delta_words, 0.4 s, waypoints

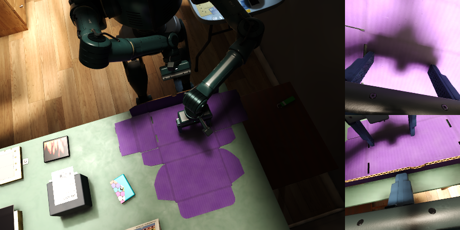R -20 907 475, 19 71 -68, -96 0 -27, 0. L 30 938 351, 0 100 -1, -96 0 -28, 100. Base. Camera 1259, -5 92 39, 100 6 0

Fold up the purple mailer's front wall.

R right 11 down 14 near 42 tipnear 1 open 1 L left 1 down 8 away 2 tipaway 1
